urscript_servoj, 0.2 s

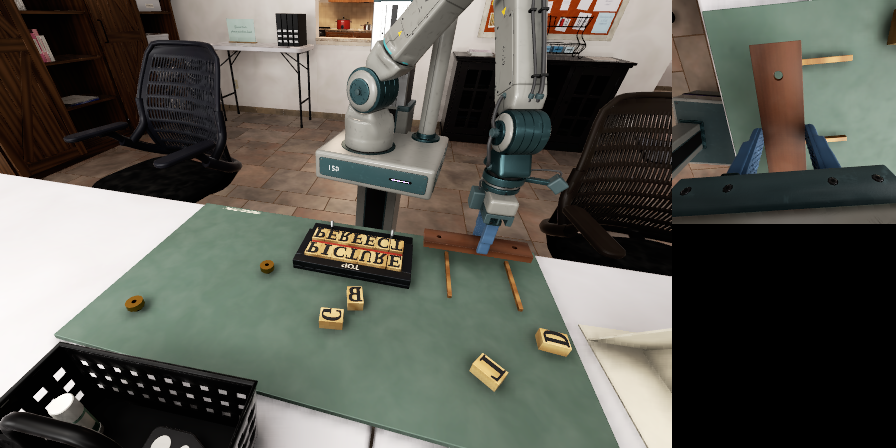R joints -71 36 -26 116 28 33 107, 349 347 92, 1 0 -100, 99 16 1, 48. Torso joints 495. Base. Camera 927 263 476, -75 -32 -57, -40 92 1
servoj([-1.2412, 0.6358, -0.4472, 2.0312, 0.4852, 0.5701, 1.8627])
rq_move(143)
set_torso([0.495])
set_base([0.000, 0.000, 0.0000])

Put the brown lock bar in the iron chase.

servoj([-1.1771, 0.5544, -0.4515, 2.1678, 0.4735, 0.5113, 1.7728])
rq_move(166)
set_base([0.000, 0.000, -0.0003])
